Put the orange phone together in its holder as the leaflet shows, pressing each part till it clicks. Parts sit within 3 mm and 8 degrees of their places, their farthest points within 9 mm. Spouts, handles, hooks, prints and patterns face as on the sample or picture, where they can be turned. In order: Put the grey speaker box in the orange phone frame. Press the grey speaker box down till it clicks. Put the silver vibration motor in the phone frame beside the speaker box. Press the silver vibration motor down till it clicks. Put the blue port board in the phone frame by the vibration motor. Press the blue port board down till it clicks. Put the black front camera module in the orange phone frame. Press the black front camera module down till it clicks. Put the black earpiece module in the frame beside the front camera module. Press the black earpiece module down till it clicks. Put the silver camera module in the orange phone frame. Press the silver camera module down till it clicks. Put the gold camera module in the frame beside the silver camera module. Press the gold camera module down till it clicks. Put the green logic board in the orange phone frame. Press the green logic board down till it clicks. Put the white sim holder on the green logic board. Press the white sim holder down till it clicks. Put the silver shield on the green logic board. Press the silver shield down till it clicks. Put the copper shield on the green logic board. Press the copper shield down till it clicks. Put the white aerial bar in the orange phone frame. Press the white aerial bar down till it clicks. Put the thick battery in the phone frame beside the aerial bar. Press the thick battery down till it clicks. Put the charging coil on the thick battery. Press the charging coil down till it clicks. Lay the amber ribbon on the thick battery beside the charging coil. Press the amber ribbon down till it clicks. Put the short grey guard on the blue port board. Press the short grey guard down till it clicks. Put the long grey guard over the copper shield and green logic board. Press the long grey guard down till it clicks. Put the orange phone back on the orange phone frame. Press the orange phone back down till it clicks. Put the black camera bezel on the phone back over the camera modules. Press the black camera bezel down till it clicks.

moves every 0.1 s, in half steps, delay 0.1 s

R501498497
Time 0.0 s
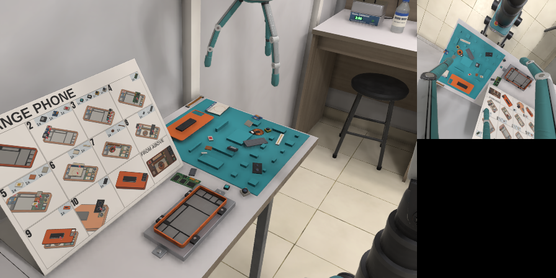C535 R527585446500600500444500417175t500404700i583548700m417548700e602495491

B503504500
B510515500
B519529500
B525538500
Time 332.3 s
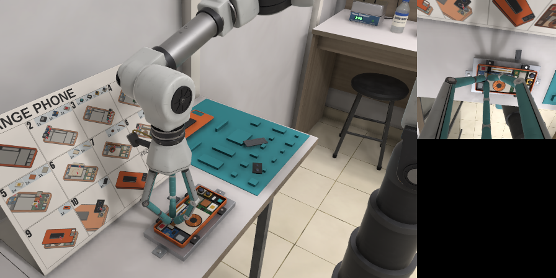C535 R485645385501600500586499551007t500491699i508505700m491505699e534544452

hold
R500500493498504501500
hold
hold
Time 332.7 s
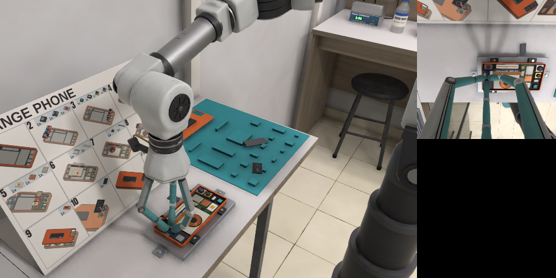C535 R484646380500600500591500541007t500491699i508505700m491505699e533545448

R502498499500500500500
R502496506500494500500t500493501i506503500m495503501
R500488522500482500500
R499482542500462500500t500495500
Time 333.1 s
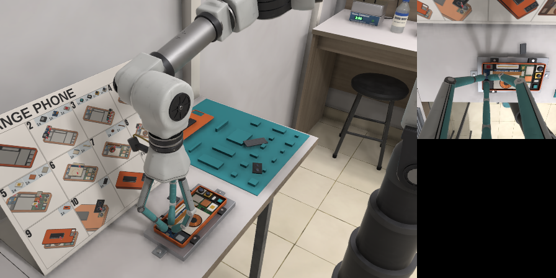C535 R484646381500600500591500542013t500487700i511506700m489506699e533545449

R497480560500440500500m498501500
R500482570500422500500
R499484576500414500500
R498486579500412500500
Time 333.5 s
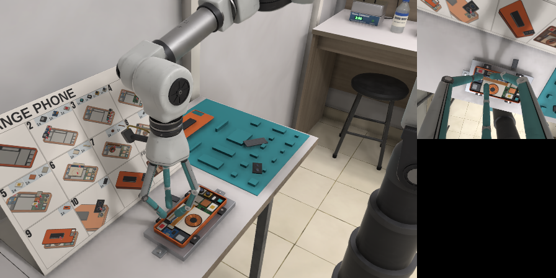C535 R483644390500600500572500569019t500484699i514508700m486508700e535543456

R498490579500410500500
R499492576500412500500
R499494573500416500500
R498498564502428499500
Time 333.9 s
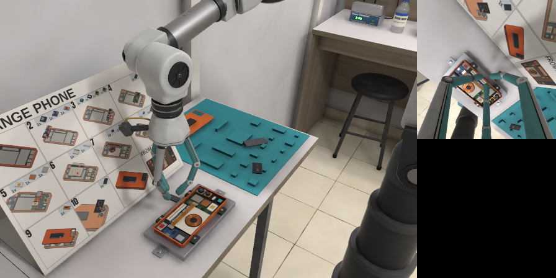C535 R483642403500600500530500595020t500484699i514508700m486508700e538541466

R497502553502444499500
R499504537502462499500
hold
hold
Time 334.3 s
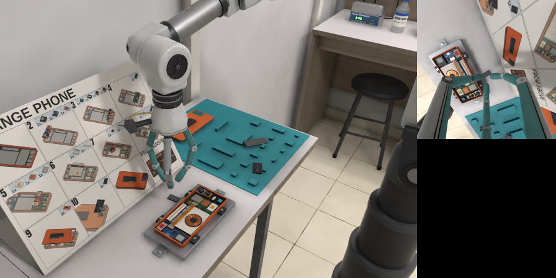C535 R483642412501600500500500600020t500484699i514508700m486508700e541541471

hold
hold
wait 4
R501536497
R501570497499500503500
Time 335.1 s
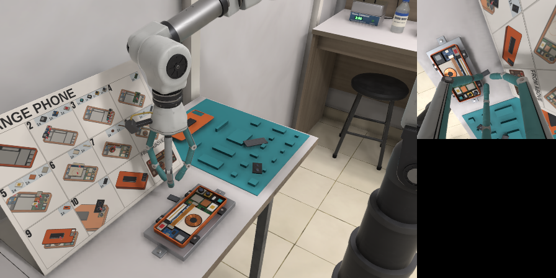C535 R482643412501600500498500600020t500484699i514508700m486508700e541541472

R502576499
R501556497
R501530497
R502516496
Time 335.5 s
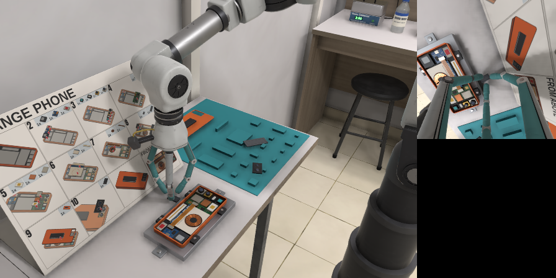C535 R482654413500600500498500600020t500484699i514508700m486508700e542547470

R501508497
hold
R501500497
hold
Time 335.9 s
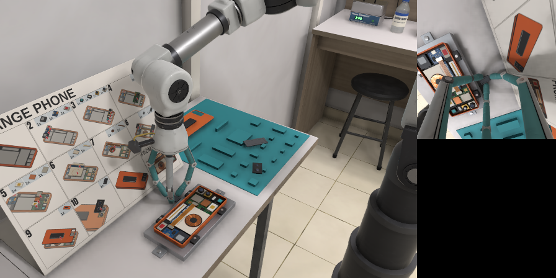C535 R482655412499600500498500600020t500484699i514508700m486508700e542548470

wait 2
Rt500502500i497498500m503498500
Rt500504500i495497500m505497500
Rt500504500
Rt500501500i498499499m502499499
Rt500503498i494497497m506497497
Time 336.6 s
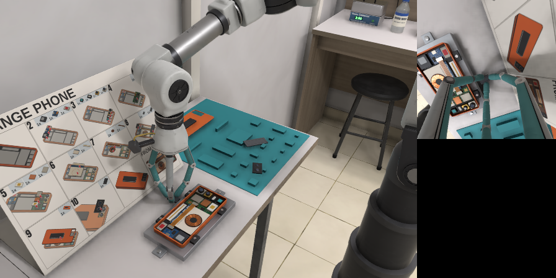C535 R482655412499600500498500600014t500486699i511506700m489506700e542548470

Rt500505498i492496497m507496497
Rt500505498i492496497m507496497
Rt500504499i495498498m506496498
hold
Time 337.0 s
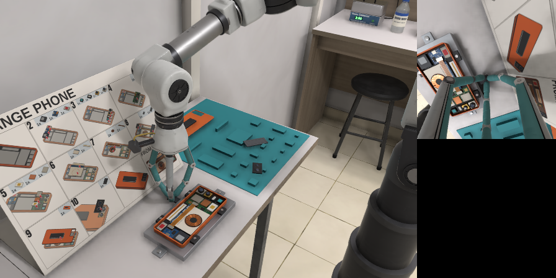C535 R482655412499600500498500600008t500488698i508504698m491505699e542548470

Ri495497498
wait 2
R501494497t500505499
R501488497i494497498
R501478497m506496498
R501468497t500503499i499500500m504495498
R502456499t500502500i502501501m502496499e498472508
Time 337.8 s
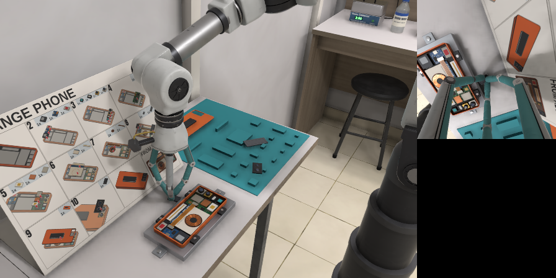C535 R482654412499600500498500600003t500489699i503501697m493507699e542547470

R502452499e498470508
R501462497e499476506
R501478497t500502499e499488503
Re497494499
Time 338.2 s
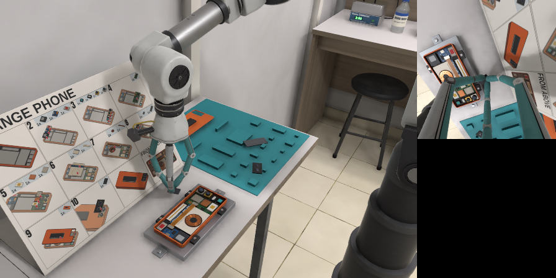C535 R483647412499600500498500600005t500488699i505502698m493506698e542543472

hold
hold
hold
R500494476500504500500
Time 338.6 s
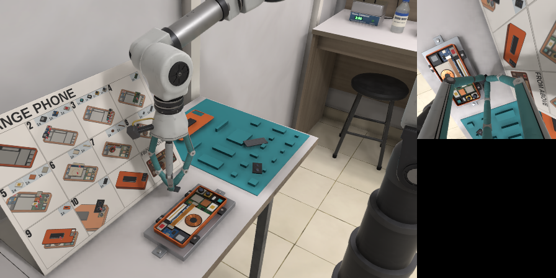C535 R482646412499600500498500600005t500488699i505502698m494506698e541542472

R499490452500510500500
R497488415502522499500
R496490389502530499500
R497498376500534500500
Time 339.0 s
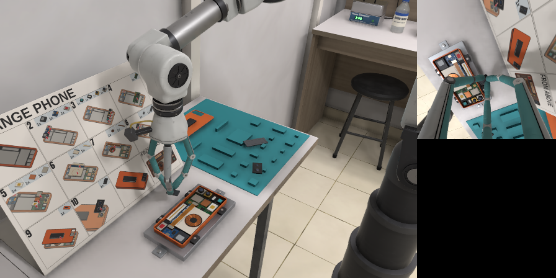C535 R482646408500600500502500600005t500488699i505502698m494506698e539542468

R499504377500534500500
R500510401500526500500
R501512427500518500500
R501508458
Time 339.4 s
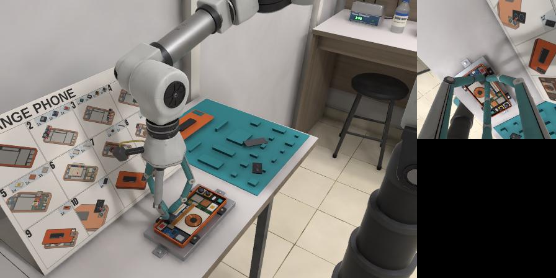C535 R482646390500600500520500598005t500488699i505502698m494506698e534544453

R501504480
hold
hold
hold
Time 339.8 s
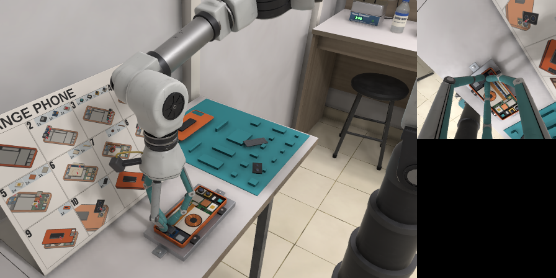C535 R482647383500600500525500597005t500488699i505502698m494506698e533545449

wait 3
R502506499
R502512499
R502514499
R502510499
hold
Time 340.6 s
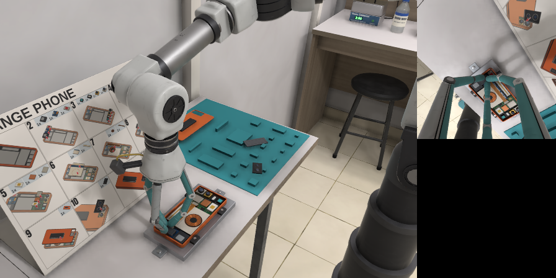C535 R482649383500600500525500597005t500488699i505502698m494506698e533546449

hold
hold
R503500501500502500500i500501500m501497499
Rt500501500i503502501m498498500
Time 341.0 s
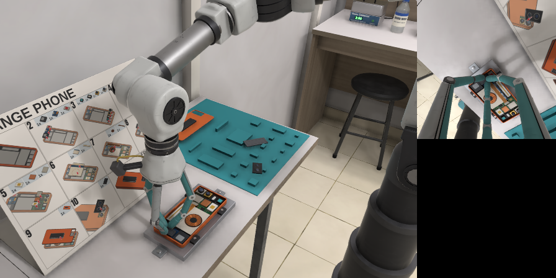C535 R482649383500600500525500597005t500488699i505502698m493506699e534547449

Rt500498501i506504502m495500501
R502500499i507504502m495501501
Rt500497501m496501501
hold
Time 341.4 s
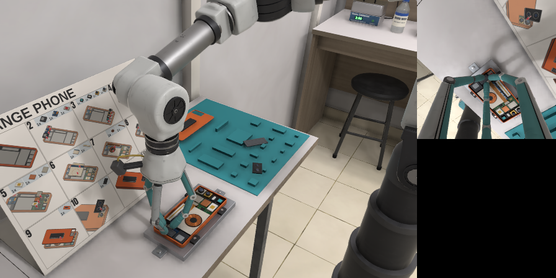C535 R482649383500600500526500597012t500488699i511506699m489507699e534547449

R502498499t500497501
R502492499t500496501
R501486497
R501480497
R501480497t500501500
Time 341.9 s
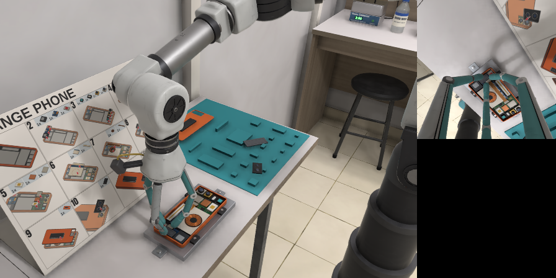C535 R482648383500600500526500597016t500484700i512507700m488507700e534546449

R502482499
R502488499
hold
hold
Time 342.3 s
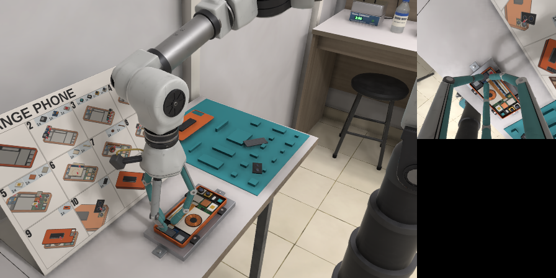C535 R482646383500600500526500597016t500485700i512507700m488507700e533544450

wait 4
R502502496t500506500i495497500m505498500
R505504494
R507508493t500506500i495497500m505497500
R507508493t500506500i495497500m505497500
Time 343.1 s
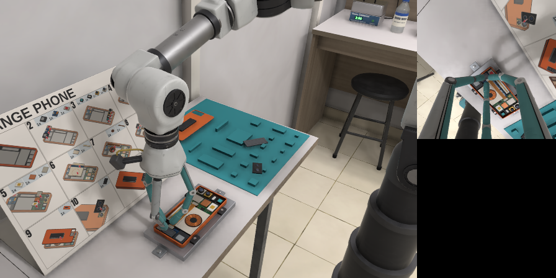C535 R482646382500600500526500597007t500490700i509505700m491505700e533545449

R506508491t500506500i495497500m505497500
R506508491t500502499i498499499m502499499
R504510492t500507497i493496497m507496497
R504514495i492495497m508495497
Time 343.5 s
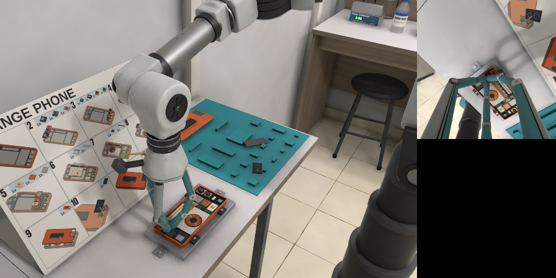C535 R483648381500600500526500597000t500494700i506503700m494503700e533545449

R502520499
R502528499
R502534499
R502544499
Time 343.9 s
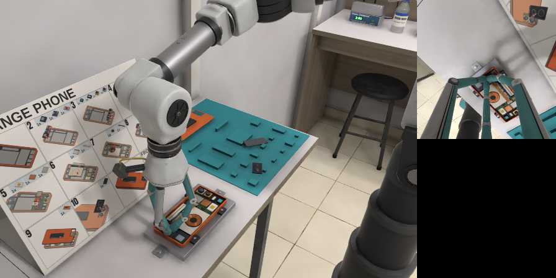C535 R483650381500600500526500597000t500495700i505503700m495503700e533547448

R502546499t500510497i488493496m512493496
Rt500513496i484490494m516490494
hold
Rt500512496
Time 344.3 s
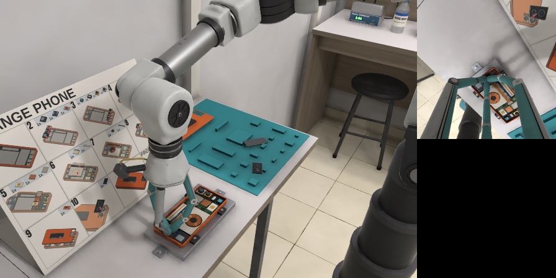C535 R483650381499600499526501597000t500496699i505504699m496504698e533548447

hold
hold
R503516501t500508497i487491495m512492495
R505492504502498499500t500496500i499497499m500498499
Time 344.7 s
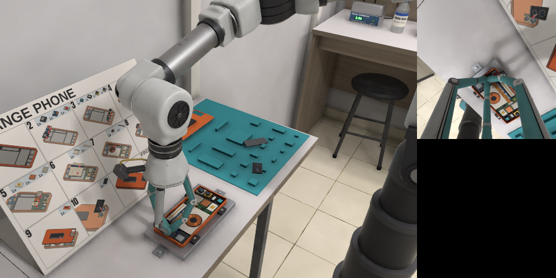C535 R483650381499600499526501597000t500497698i505505698m496504698e533548447

R514480517t500484501i512505501m487506501
R526474535501494502500t500480501i517509501m483509501
R546468563501490502500
R561472589502484503500
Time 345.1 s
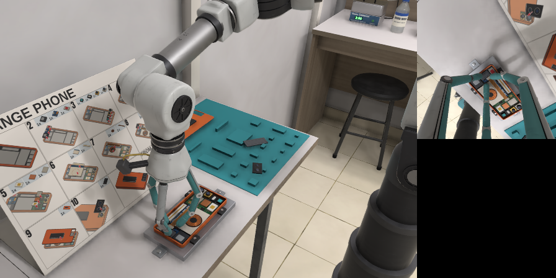C535 R485648384499600500524500597028t500479699i517510699m483510699e534546451

R569480605504478502500
R576484611504476502500
R578488611504474502500
R578490611505476504500
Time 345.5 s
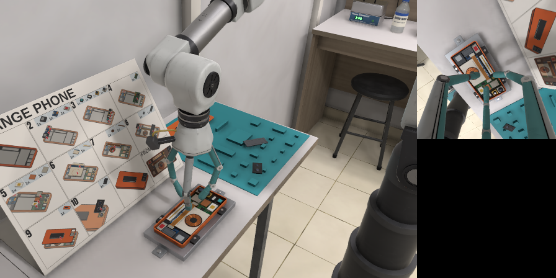C535 R494645399497600502514499599036t500475699i522512699m479512699e539539468

R576494611507474503500
R576496611507474503500
R575496609506474501500e572468591
R576498611506474501500e577464588
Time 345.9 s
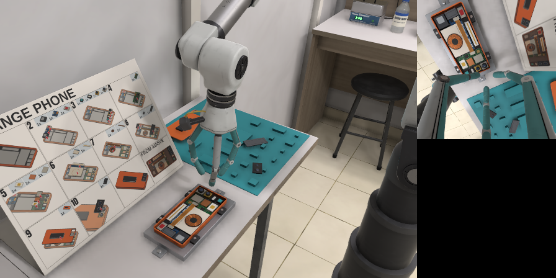C535 R506644418494600504500496600037t500475699i522512699m479512699e549534485

R576498611506474501500
R576500611506474501500
R575500609507474503500
R575500609507474503500
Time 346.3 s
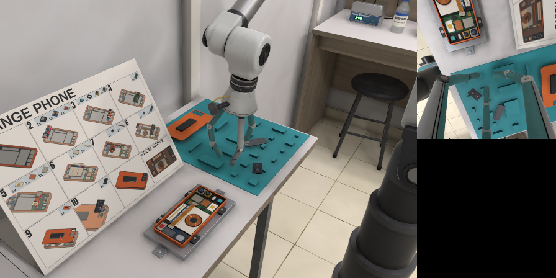C535 R518644436492600505485493599037t500475699i522512699m479512699e563528500

R576502611507476503500
R575502609506476501500
R571506604507478500500
R565506596507480500500e617504551
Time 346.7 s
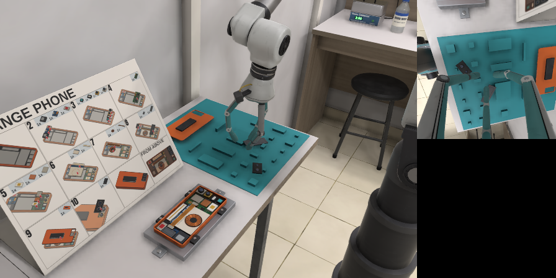C535 R532644457489599507470490595037t500475699i522512699m479512699e580525512

R552508576506486501500
R540506558503490501500
R524504532
R512500514502498499500
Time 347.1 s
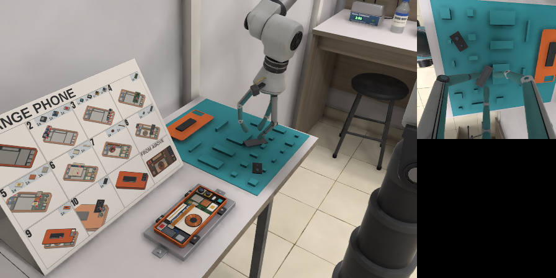C535 R540646470488599509463487592037t500475699i522512699m479512699e597525519

hold
hold
hold
hold
hold
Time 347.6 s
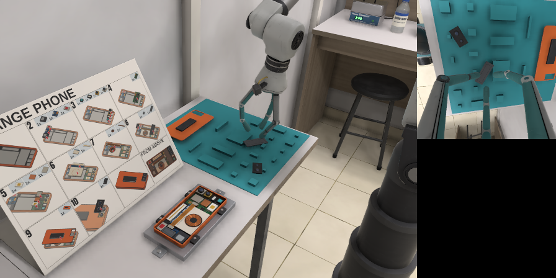C535 R541646471488599509462487592037t500475699i522512699m479512699e599525519

hold
R497518499
R494534499
R496542501
R496534501
R499522498
